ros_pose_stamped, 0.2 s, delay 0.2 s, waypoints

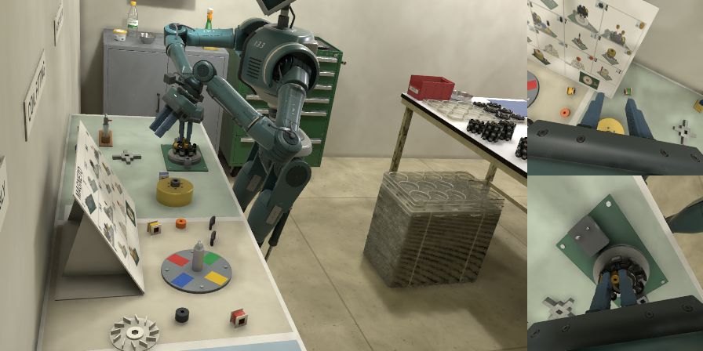R 341 25 927, 0 0 -100, -91 42 0, 14. L 480 371 1093, 61 15 -78, 24 -97 1, 36. Base. Camera 643 1778 1649, -30 -85 -42, -95 27 14
right_pose: {position: {x: 0.3406, y: 0.0251, z: 0.9267}, orientation: {x: -0.536, y: 0.844, z: 0.001, w: 0.001}}
right_gripper: {position: 0.0137}
left_pose: {position: {x: 0.4799, y: 0.3705, z: 1.0932}, orientation: {x: -0.937, y: -0.117, z: -0.328, w: 0.037}}
left_gripper: {position: 0.0362}
base: {forward: 0.0000, left: 0.0000, turn_left: 0.000}

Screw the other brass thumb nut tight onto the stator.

right_pose: {position: {x: 0.3411, y: 0.0250, z: 0.9267}, orientation: {x: -0.119, y: 0.993, z: 0.001, w: 0.001}}
right_gripper: {position: 0.0000}
left_pose: {position: {x: 0.4799, y: 0.3704, z: 1.0928}, orientation: {x: -0.937, y: -0.117, z: -0.328, w: 0.037}}
base: {forward: 0.0003, left: -0.0006, turn_left: 0.001}
